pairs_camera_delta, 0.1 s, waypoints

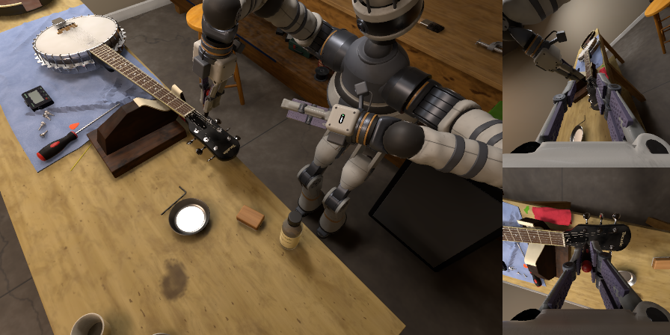R -105 -164 720, -23 52 82, 73 65 -22, 13. L 94 -132 653, -81 -35 46, 48 6 88, 35. Camera 670, 0 -58 -81

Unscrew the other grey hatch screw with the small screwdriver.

R: position x=-2 y=+2 z=+2 rotation rx=+9.0 ry=-20.4 rz=-33.1 grip=-13 | L: position x=-1 y=+0 z=+0 rotation rx=-0.1 ry=-0.1 rz=-0.2
